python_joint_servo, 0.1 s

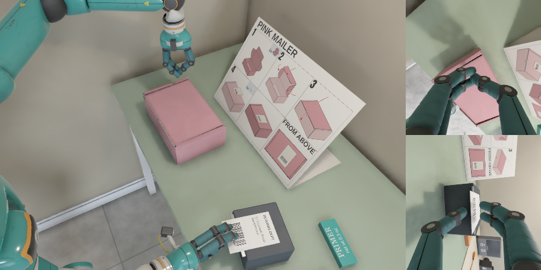R joints 95 44 -106 120 -22 -82 120, 540 -8 78, 92 34 -19, 20 1 98, 22, tips 0 -20 146, 12 19 146, -12 19 146. L joints 88 93 -66 80 -80 86 -9, 517 508 145, 2 0 -100, 95 -31 2, 0, tips 0 3 141, 12 -3 146, -12 -3 146. Torso joints 405. Base. Camera 441 -261 763, 12 62 -77, 98 -20 -1
right.servo_j([1.666, 0.762, -1.854, 2.094, -0.389, -1.429, 2.092])
right.gripper.move(0.022)
right.move_thumb(0.000, -0.020, 0.146)
right.move_index(0.012, 0.019, 0.146)
right.move_middle(-0.012, 0.019, 0.146)
left.servo_j([1.542, 1.625, -1.148, 1.395, -1.399, 1.496, -0.160])
left.gripper.move(0.000)
left.move_thumb(0.000, 0.003, 0.141)
left.move_index(0.012, -0.003, 0.146)
left.move_middle(-0.012, -0.003, 0.146)
torso.move(0.405)
base.move(0.000, 0.000, 0.000)

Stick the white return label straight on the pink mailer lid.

right.servo_j([1.666, 0.761, -1.852, 2.092, -0.388, -1.426, 2.092])
right.move_middle(-0.012, 0.020, 0.146)
left.move_thumb(0.000, 0.006, 0.143)
left.move_index(0.012, -0.006, 0.147)
left.move_middle(-0.012, -0.006, 0.147)
